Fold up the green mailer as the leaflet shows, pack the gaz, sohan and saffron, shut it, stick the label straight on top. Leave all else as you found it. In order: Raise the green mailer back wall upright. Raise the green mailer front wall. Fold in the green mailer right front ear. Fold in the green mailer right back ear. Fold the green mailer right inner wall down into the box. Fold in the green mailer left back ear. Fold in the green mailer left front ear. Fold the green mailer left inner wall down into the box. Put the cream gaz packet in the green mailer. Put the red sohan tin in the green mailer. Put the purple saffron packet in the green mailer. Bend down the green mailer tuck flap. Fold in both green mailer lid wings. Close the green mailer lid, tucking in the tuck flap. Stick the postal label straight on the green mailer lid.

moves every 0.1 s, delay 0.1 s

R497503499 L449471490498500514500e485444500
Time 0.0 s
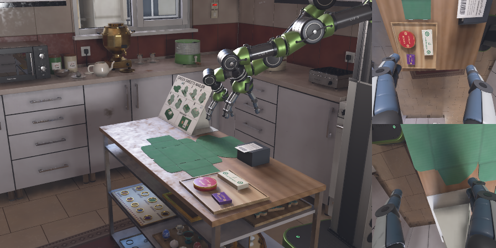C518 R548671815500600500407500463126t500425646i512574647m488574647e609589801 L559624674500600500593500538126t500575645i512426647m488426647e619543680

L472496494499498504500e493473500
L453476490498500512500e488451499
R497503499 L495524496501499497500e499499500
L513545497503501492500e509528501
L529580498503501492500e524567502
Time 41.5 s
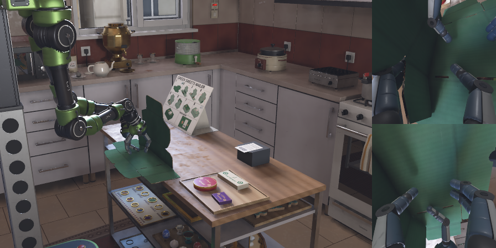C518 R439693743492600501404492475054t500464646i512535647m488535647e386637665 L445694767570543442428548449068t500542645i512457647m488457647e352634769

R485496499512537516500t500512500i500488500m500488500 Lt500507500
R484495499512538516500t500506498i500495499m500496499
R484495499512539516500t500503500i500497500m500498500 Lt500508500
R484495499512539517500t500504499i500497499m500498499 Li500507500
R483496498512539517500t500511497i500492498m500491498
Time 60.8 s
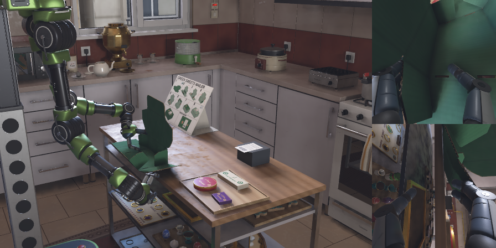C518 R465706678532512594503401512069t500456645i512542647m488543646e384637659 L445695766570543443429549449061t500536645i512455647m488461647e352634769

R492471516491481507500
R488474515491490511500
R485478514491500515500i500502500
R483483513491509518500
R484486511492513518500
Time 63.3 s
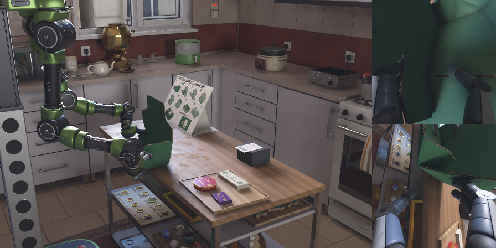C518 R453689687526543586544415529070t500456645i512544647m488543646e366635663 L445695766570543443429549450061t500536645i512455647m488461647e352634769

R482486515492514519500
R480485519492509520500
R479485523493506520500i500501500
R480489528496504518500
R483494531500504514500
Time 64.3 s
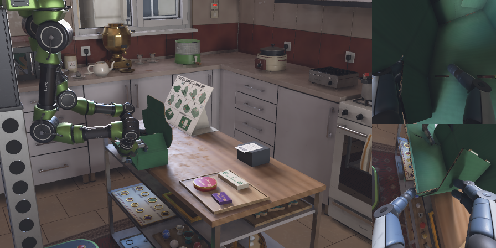C518 R444682703523559577574438525072t500455645i512545647m488543646e362635658 L445695766570543443429549450061t500536645i512455647m488461647e352634769

R511504516483496499500i500497500
R506504514478495498500t500501500
R503504512475495497500i500497500
R502504509475494494500
R501504506476493492500t500502500i500497501
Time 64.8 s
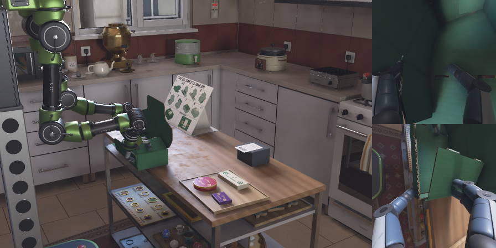C518 R447683708521575563572445542072t500455645i512544646m488543646e369636656 L445695766570543443429549450061t500536645i512455647m488461647e352634769

R501504503478492489500
R501504501479490488500
R501504499480488487500
R502504498480486487500i500496500m500498501
R504504497482484489500
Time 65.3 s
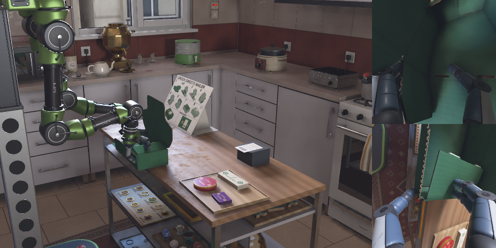C518 R447684708527586542558450564072t500456645i512545647m488544646e372636654 L445695766570543443429549450061t500536645i512455647m488461647e352634769

R506504497484481491500m500499500
R508504497486479494500i500495500
R509504497489476495500t500499500i500494500
R510505498490475496500m500501500
R510505498492475496500i500493499
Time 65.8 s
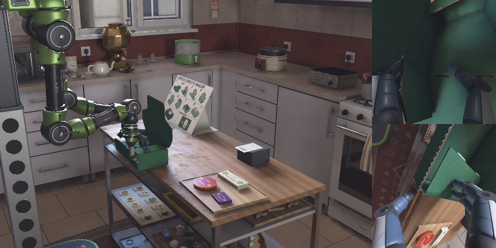C518 R449684706527590534530459586071t500456645i512545647m488542646e374636654 L445695766570543443429549450061t500536645i512455647m488461647e352634769

R510505498492475495500
R510505497492475495500i500493499
R510505497492474495500i500493500
R510505497493475495500
R508504497494481496500i500493500
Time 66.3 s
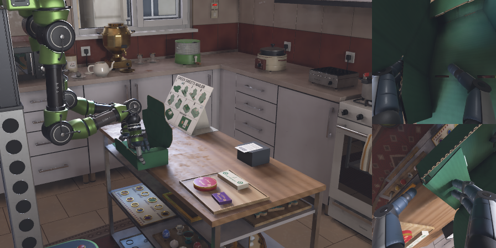C518 R453684706522591534498466594071t500456645i512544646m488543647e375636654 L445695766570543443429549450061t500536645i512455647m488461647e352634769

hold
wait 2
Ri500493500
hold
R502504500499499500500t500504500i500496500m500496500
R504506503496494500500t500512500i500499500m500488500
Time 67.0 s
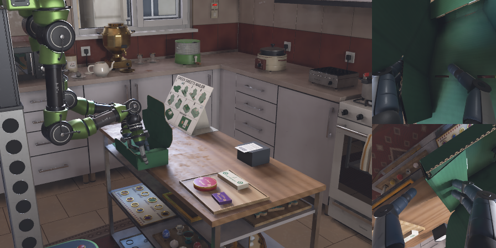C518 R454684705521592533488469594070t500456645i512543646m488543647e375636654 L445695766570543443429549450061t500536645i512455647m488461647e352634769

R507507506492489499500t500512500m500488500
R510508508489484499500t500501500i500497500m500499500
R511509510487482498500t500499500i500495500m500499500
R512509511487481498500i500496500
R512509511487481498500
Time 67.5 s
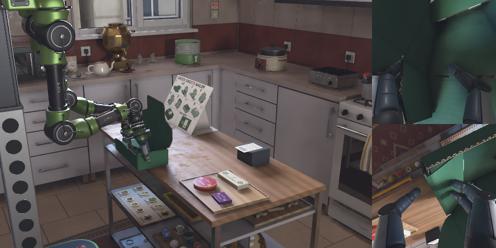C518 R456686708518595527473478594059t500464646i512541646m488538646e379637657 L445695766570543443429549450061t500536645i512455647m488461647e352634769

R511511511487481499500
R511514510488483499500t500505499i500493500m500495500
R509518508490488499500
R507523507492493500500t500505499m500495499
R505526505494497500500t500504500i500494500m500495500
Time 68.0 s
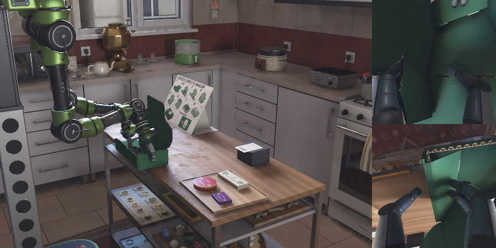C518 R459689711515597517453492588051t500468645i512536646m488534646e384637661 L445695766570543443429549449061t500536645i512455647m488461647e352634769

R504526505495499501500t500504500i500494500m500495500
R503520503
Rt500503500i500495500m500495500
Rt500497501i500498501m500500501
Rt500497501i500498501
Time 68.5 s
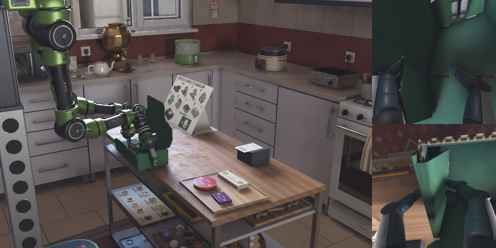C518 R460696713514598512452496587042t500472645i512531646m488529646e386637663 L445695766570543443429549450061t500536645i512455647m488461647e352634769

hold
hold
Rt500505500i500499500m500494500
R502503500
Rt500505500m500499500
Rt500505500m500500499
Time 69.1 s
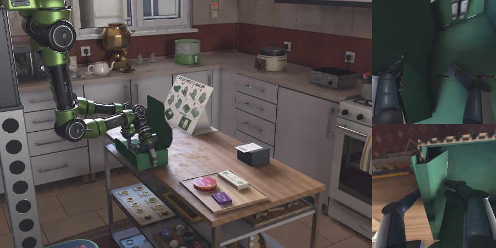C518 R460696713514598512452496587040t500473646i512531647m488528647e386637663 L445695766570543443429549450061t500536645i512455647m488461647e352634769

Rt500505500
Rt500505500
Rt500505500
Rt500505500
Rt500505500
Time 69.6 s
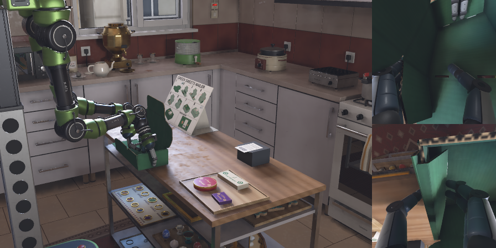C518 R460696712514598512452496587033t500480646i512531647m488530647e386637663 L445695766570543443429549450061t500536645i512455647m488461647e352634769

Rt500505500
Rt500505500
Rt500508497i500492499m500493499
Rt500515492i500485496m500486496
Rt500522488i500479494m500480494
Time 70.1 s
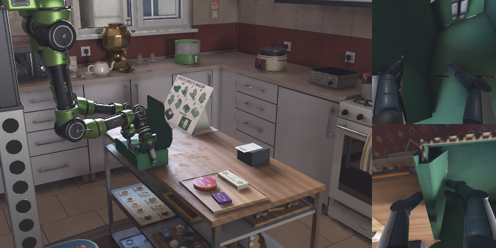C518 R460696712514598512452496587026t500485646i512529647m488528647e386637663 L445695766570543443429549450061t500536645i512455647m488461647e352634769

Rt500520489i500484495m500485495
Rt500521490i500485496m500485496
R502501502i500488497m500488497
Rm500490498
Ri500492498m500492498
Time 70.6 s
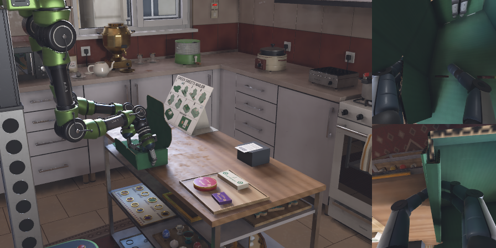C518 R460697711514598511452497588010t500491643i512519645m488518644e386637663 L445695767570543443429549450061t500536645i512455647m488461647e352634769

R502500503
hold
R502500502
hold
Rt500519491i500490497m500489497
R501501502
R502501502i500490497
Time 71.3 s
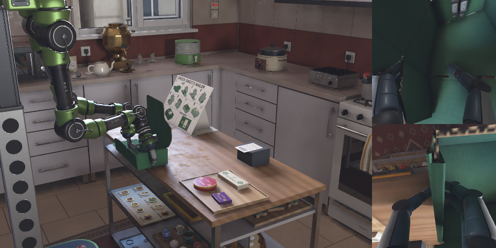C518 R460697711514598511452497587008t500493643i512517645m488517644e386637663 L445695767570543443429548449061t500536645i512455647m488461647e352634769

hold
Rt500518491i500491497m500490497
hold
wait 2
R502499502
R502498501m500489496
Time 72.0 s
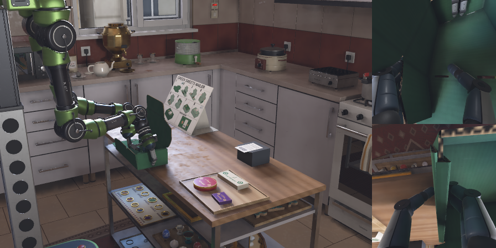C518 R460697711514598511452497587004t500495643i512516645m488515645e386637663 L445695767570543443429549449061t500536645i512455647m488461647e352634769

R503496499
R504496499
R504497499i500489496m500487495
hold
hold
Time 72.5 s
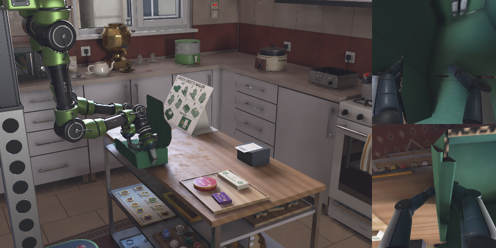C518 R461695710514598512451496587004t500496643i512517645m488516645e385637662 L445695767570542443429548449061t500536645i512455647m488461647e352634769

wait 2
R501500501t500508496i500494498m500493498
R500499502t500499500i500499500m500499500
R500499503t500499500i500501500m500501500
R499496504t500498500i500503500m500503500
R500480504t500498500i500504500m500504500
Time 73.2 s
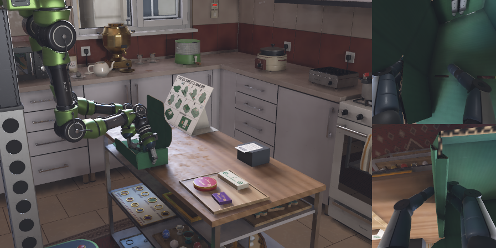C518 R461694711514598512452496587009t500492644i512518645m488518646e385637662 L445695766570543443429548449061t500536645i512455647m488461647e352634769

R500463503500500501500t500489500i500508500m500508500
R500452504505499504500t500484500i500506500m500505500
R499454505510499509500t500484501i500502501m500502501
R497465507519497516500t500492501i500499501m500499501
R495477509526496522500t500498501
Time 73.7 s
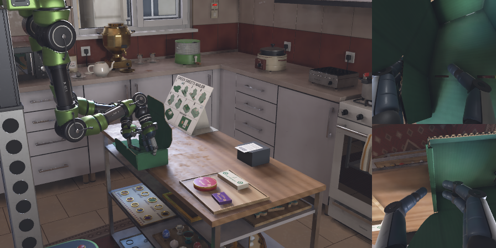C518 R460679712507598520451485586032t500475645i512524646m488524646e386637663 L445695766570543443429549450061t500536645i512455647m488461647e352634769

R494485511532495526500
R494490511533495526500
R496499509525496519500
R498508505
R500516503
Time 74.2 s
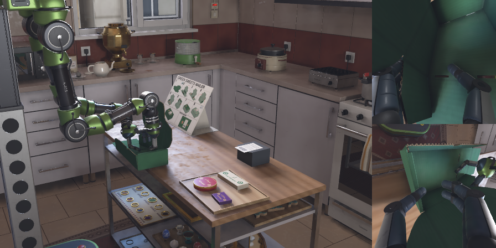C518 R457675717478582553457443570030t500476645i512523646m488523647e389637663 L445695766570543443429549450061t500536645i512455647m488461647e352634769

R501519502
R501517501
hold
R501510500500500501500t500494502
Rt500491503
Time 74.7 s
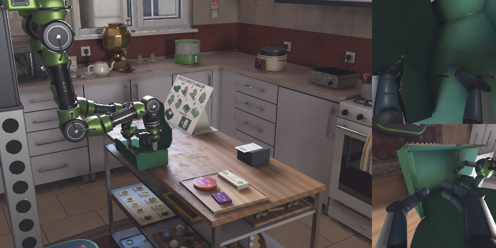C518 R457678717478581554457442569023t500483643i512523646m488523647e389637663 L445695766570543443429549450061t500536645i512455647m488461647e352634769

Rt500489503
Rt500487504
Rt500486504
Rt500484504
Rt500483504
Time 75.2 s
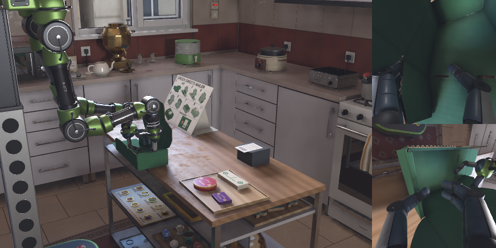C518 R457678717477581554457442569023t500483644i512523646m488523647e389637663 L445695766570543443429549450061t500536645i512455647m488461647e352634769

Rt500482504
Rt500481504
Rt500480504
Rt500479504
Rt500478503
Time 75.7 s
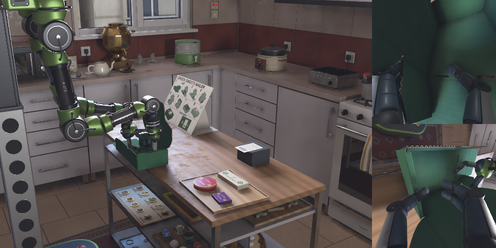C518 R457678717477581554457442569025t500481645i512523646m488523647e389637663 L445695766570543443429549450061t500536645i512455647m488461647e352634769

Rt500477503
Rt500477503
R502501499t500477503
R502488501t500476503
R499481513498500501500
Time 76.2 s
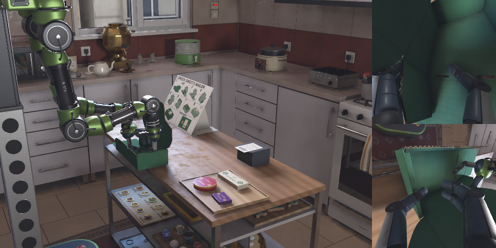C518 R456677718477581554457442569029t500477645i512523646m488523647e389637663 L445695766570543443429549450061t500536645i512455647m488461647e352634769

R496480531495501500500t500480501
R492495543494501500500t500489500
R490515547494500500500t500509499
R492537538495500500500t500517498
R494553526t500517498
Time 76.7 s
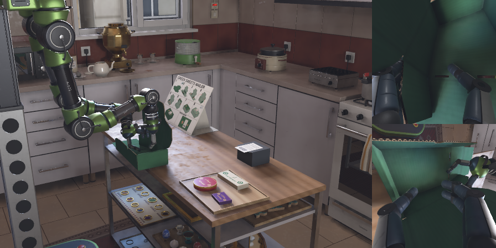C518 R453676731477584549458446573041t500465647i512523646m488523647e394636668 L445695766570543443429549450061t500536645i512455647m488461647e352634769

R497557515t500511499
R498553508
R499544504 L501504501
R500535502 L502498502
R501525501 L502493509
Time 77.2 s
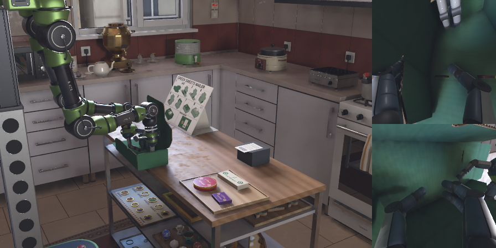C518 R452693734477585548458447574030t500476646i512523646m488523647e394636669 L445695766570543443429549450061t500537645i512456647m488461647e352634769

L501490520
L499490530502503500500t500504500i500499499m500496499
Rt500495501 L495492537503509500500m500496500
Rt500493502 L492497539505514500500
Rt500492502 L490500539506518499500m500498500
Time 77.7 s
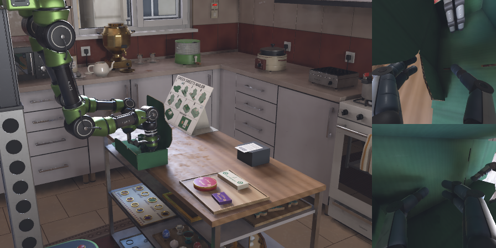C518 R452697734478585548458447574025t500481644i512523646m488523647e394636669 L444690776566545440426550456068t500543645i512458646m488458647e355633773

Rt500491502 L488502538507520499500
R500506501t500490503 L488502537507522500500
Rt500489503 L488502536507522500500
Rt500488503 L488502536507522500500
Rt500487503 L490502529506518500500
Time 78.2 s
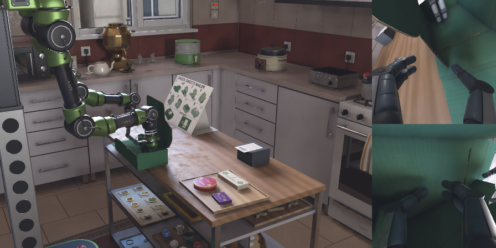C518 R452696735478585548458448574025t500481644i512523646m488523647e394636669 L438690790548550428418555483069t500544645i512457646m488457646e365627784

Rt500486503 L495502519
Rt500485503
Rt500485504
Rt500484504
Rt500484504
Rt500483504
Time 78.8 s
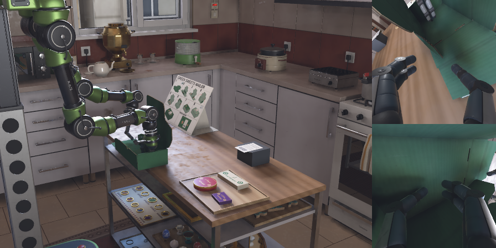C518 R452696735478585548458447574027t500479645i512523646m488523647e394636669 L435690794541553425417555493069t500544645i512457646m488457646e368625787

L503504502
Rt500482503 L504504502501501500500t500495500i500505500m500505500
L507504504505505496500t500488500i500512500m500512500
Rt500481503 L510503506510510492500t500488500i500512500m500512500
L512503508513513489500t500488500i500512500m500512500
Rt500480503 L513503508515515488500
L513503508515515488500t500494498m500505499
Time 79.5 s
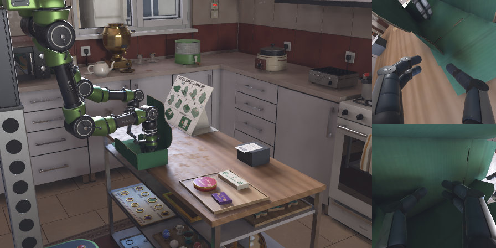C518 R452696735478585548458447574028t500478645i512523646m488523647e394636669 L437690796538556427421562506043t500530645i512470646m488470647e369625786

Rt500479503 L514502508516516488500t500497500i500503500m500503500
L514502508516516487500t500497500i500504500m500505500
Rt500479503 L514502508516516487500t500494499i500505499m500505499
Rt500478503 L513503508515515487500t500485495i500512497m500512497
L513503509515515487500t500498500i500502500m500502500
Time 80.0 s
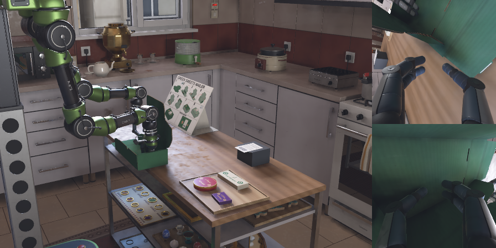C518 R452696735478585548458447574028t500478645i512523646m488523647e394636669 L441690798534564431435569533031t500524645i512476646m488476646e369625784

L513503508515515487500t500494499i500505499m500506499
Rt500477503 L514503504515515488500t500508503i500496502m500495502
L516505496514514489500
L518507485512512490500
Rt500476504 L515509472
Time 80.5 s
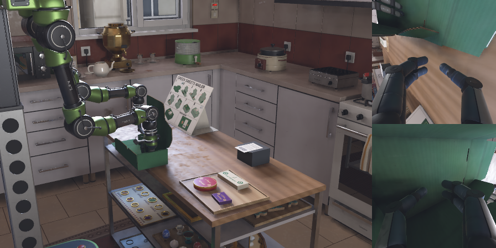C518 R452696735478585548458447574029t500477645i512523646m488523647e394636669 L445690800532572439458569560027t500523645i512479646m488478646e367628779

L508510465i500499500
L492508470502501499500
Rt500476503 L478506477
Rt500475503 L469504479
L469504475
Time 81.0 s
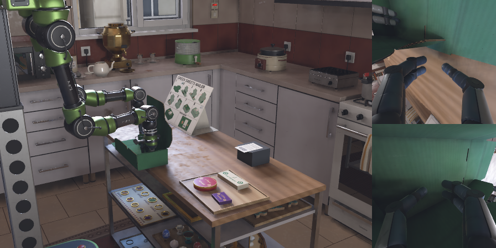C518 R452696735478585548458447574029t500477646i512523646m488523647e394636669 L445692790532574441464567565030t500524645i512477646m488477647e361631773

L476503468
L485503462
Rt500475502 L495503458499498500500
L504503456499495500500
Rt500474502 L514503458499490500500
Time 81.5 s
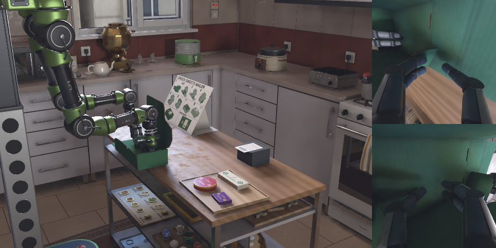C518 R452696735478585548458447574029t500477646i512523646m488523647e394636669 L435692776533574442464567565029t500524645i512478646m488477647e348635764

L523503463500486500500i500498501
L530503471500485500500i500499500
L532503479500487500500
L525502487500491500500
Rt500474502 L514502495500496500500
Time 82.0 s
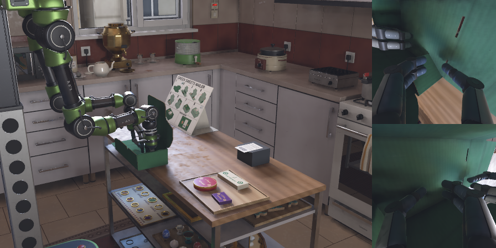C518 R452695735478585548458447574030t500476645i512523646m488523647e394636669 L444692764542574448454567558030t500524645i512477646m488478646e350635762

L495503503500503500500
L481503512500508500500
L474503521500513501500
L476503525500514501500m500499500
L484503520
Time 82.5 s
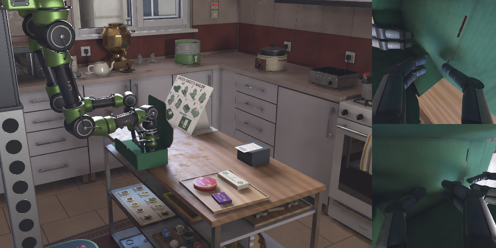C518 R452696735478585548458447574030t500476645i512523646m488523647e394636669 L441692766540574446456567560030t500524645i512477646m488477647e347635762

Rt500474502 L492503512500506500500
hold
L501503501500501500500m500501500
Rt500473502
L503503500
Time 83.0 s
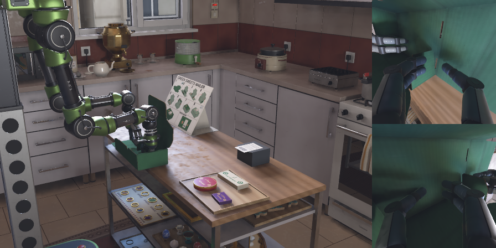C518 R452696735478585548458447574030t500476645i512523646m488523647e394636669 L436692771535574443462567564030t500524645i512477646m488477647e346636763

hold
L497502506500501501500
L485501517500503501500
L469501528500505500500
L454500535
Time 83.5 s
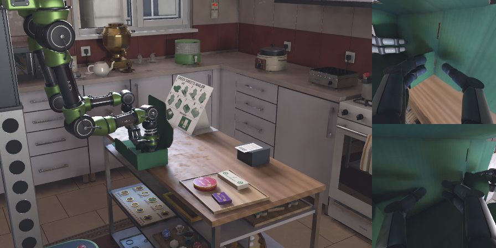C518 R452695735477585548458447574030t500476645i512523646m488523647e394636669 L433692773534574442463567564030t500524645i512477646m488478647e346636763

L443499532500505500500
L435499521500507501500
L433499505500511501500
L433500488500515501500
L444501473500517500500
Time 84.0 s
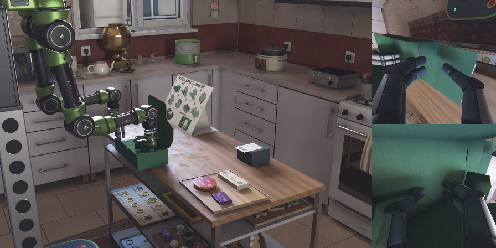C518 R452695735478585548458447574030t500476645i512523646m488523647e394636669 L410691782528574439469567567030t500524645i512477646m488478647e334637759

L462503462500516500500
L487505458500512500500
L511507461
Rt500473503 L526508475500501501500
L532506497500496501500
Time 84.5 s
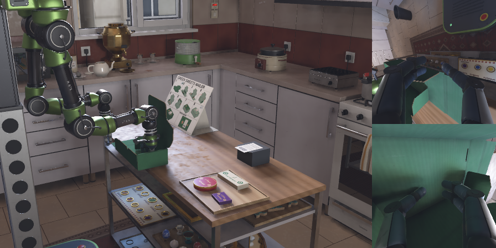C518 R452695735478585548458447574030t500476645i512523646m488523647e394636669 L400692767518574435481567572030t500524645i512477646m488478647e322636752

L534505513500491501500
L537503518500487500500
L540503512500484500500
L543502501500485500500
L543502489500487500500
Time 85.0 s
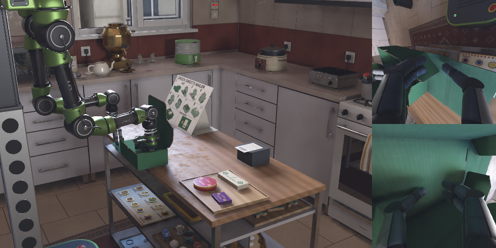C518 R452695735478585548458447574030t500476646i512523646m488523647e394636669 L413692771526574438471567569030t500524645i512477646m488477647e329637756

L540502479500491500500m500499500
Rt500474502 L534502470m500499500
L525502464
L515502460
L505503460
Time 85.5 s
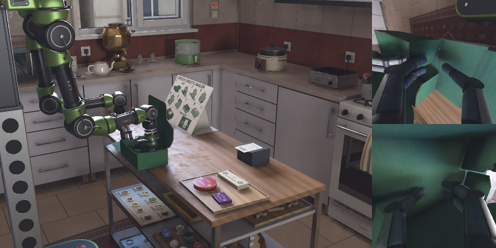C518 R452695735478585548458447574030t500476646i512523646m488523647e394636669 L426692761532574441465567566029t500524645i512478646m488477646e336637759

L499503466i500499501
L498503478
L501502494i500498501
L505502512
L506503525
